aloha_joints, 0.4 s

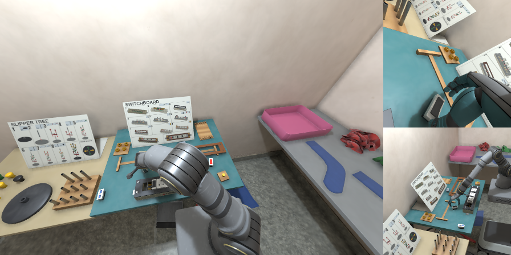R joints -57 33 -12 106 -40 9 58, 424 350 47, 0 0 -100, 88 47 0, 56, tips 13 6 105, 18 73 105, 3 74 105. Torso joints 518. Base. Head -10 44. Camera 20 145 694, 71 -13 -69, -17 -98 0
[-0.988, 0.567, -0.212, 1.852, -0.699, 0.158, 1.017, 0.69, 0.013, 0.006, 0.105, 0.018, 0.073, 0.105, 0.003, 0.074, 0.105, 0.518, 0.000, 0.000, 0.000, -0.173, 0.766]

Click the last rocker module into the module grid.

[-0.999, 0.622, -0.240, 1.854, -0.712, 0.070, 1.010, 0.52, 0.013, 0.014, 0.105, 0.018, 0.065, 0.105, 0.003, 0.065, 0.105, 0.518, 0.000, 0.000, 0.000, -0.173, 0.767]
